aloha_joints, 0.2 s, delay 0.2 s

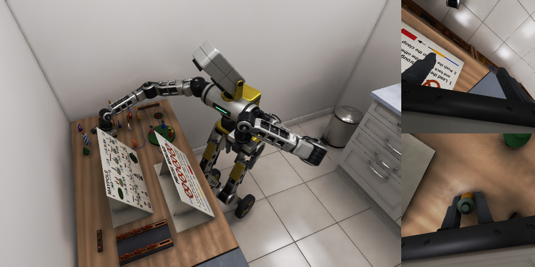R joints 71 58 -78 52 -86 63 -30, 566 -487 18, 32 12 -94, 35 -94 0, 25. L joints 133 65 -93 120 125 -111 61, 299 260 314, 0 0 -100, 0 100 0, 110. Torso joints 339. Base. Camera 889 607 1147, -50 -49 -72, -69 72 -1
[2.319, 1.136, -1.625, 2.091, 2.181, -1.935, 1.064, 1.00, 1.248, 1.005, -1.363, 0.915, -1.495, 1.103, -0.516, 0.23, 0.339, 0.000, 0.000, 0.000]

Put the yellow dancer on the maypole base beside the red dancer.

[2.319, 1.136, -1.625, 2.092, 2.181, -1.935, 1.064, 1.00, 1.323, 1.035, -1.413, 0.960, -1.481, 1.138, -0.486, 0.00, 0.339, 0.000, 0.000, 0.000]
